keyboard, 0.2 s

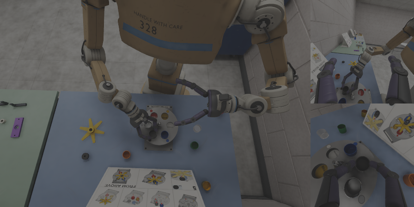R -16 759 126, 54 69 -49, -67 0 -74, 33, tips 0 -24 146, 0 25 146. L 80 481 185, -100 7 7, 6 -17 98, 126, tips 0 75 146, 0 -74 147. Base. Camera 1630, 0 94 35, 100 0 0

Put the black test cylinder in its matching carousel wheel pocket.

R> d1 f4 s1 i1 j1 x15
